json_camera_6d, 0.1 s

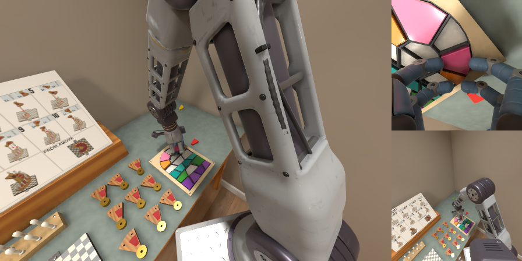R -79 89 639, 16 70 70, -14 -68 72, 33, tips 18 -25 133, 18 24 131, -18 13 128, -18 -13 128. Base. Head -12 44. Camera 1322, 0 -72 -70
{"arm": {"position": [-0.079, 0.089, 0.639], "rotation": [-0.977, 0.213, 0.014, -0.139, -0.684, 0.716], "gripper": 0.033, "thumb": [0.018, -0.025, 0.133], "index": [0.018, 0.024, 0.131], "middle": [-0.018, 0.013, 0.128], "ring": [-0.018, -0.013, 0.128]}, "base": [0.000, 0.000, 0.000], "head": [-0.209, 0.769]}

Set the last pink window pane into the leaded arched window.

{"arm": {"position": [-0.079, 0.087, 0.637], "rotation": [-0.977, 0.214, 0.014, -0.139, -0.685, 0.715], "gripper": 0.034, "thumb": [0.018, -0.026, 0.132], "index": [0.018, 0.025, 0.131], "middle": [-0.018, 0.013, 0.128], "ring": [-0.018, -0.013, 0.128]}, "base": [0.000, 0.000, 0.000], "head": [-0.207, 0.769]}
